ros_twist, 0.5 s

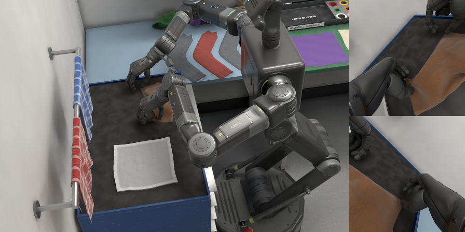R 514 -177 980, 23 6 -97, 94 25 24, 25, tips 15 27 124, 23 67 125, 7 67 125, -10 40 66, -22 39 59. L 471 14 975, -1 0 -100, -98 21 1, 41, tips 15 -18 125, 21 -73 125, 4 -73 125, -12 -74 122, -28 -76 109. Base. Camera 474 1300 2286, -5 -70 -72, -99 13 -6

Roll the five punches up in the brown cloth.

right_twist: {linear: {x: 0.000, y: 0.000, z: 0.000}, angular: {x: 0.00, y: 0.00, z: 0.00}}
right_gripper: {position: 0.026}
right_thumb: {thumb_x: 0.000, thumb_y: 0.000, thumb_z: 0.000}
right_index: {index_x: 0.000, index_y: 0.000, index_z: 0.000}
right_middle: {middle_x: 0.000, middle_y: 0.000, middle_z: 0.000}
right_ring: {ring_x: 0.000, ring_y: 0.000, ring_z: 0.000}
right_little: {little_x: 0.000, little_y: 0.000, little_z: 0.000}
left_twist: {linear: {x: 0.001, y: 0.000, z: -0.001}, angular: {x: 0.00, y: 0.02, z: 0.00}}
left_gripper: {position: 0.024}
left_thumb: {thumb_x: -0.001, thumb_y: -0.012, thumb_z: 0.000}
left_index: {index_x: 0.000, index_y: 0.014, index_z: 0.000}
left_middle: {middle_x: 0.000, middle_y: 0.016, middle_z: 0.000}
left_ring: {ring_x: 0.000, ring_y: 0.016, ring_z: 0.000}
left_little: {little_x: 0.002, little_y: 0.017, little_z: 0.000}
cmd_vel: {linear: {x: 0.000, y: 0.000}, angular: {z: 0.000}}
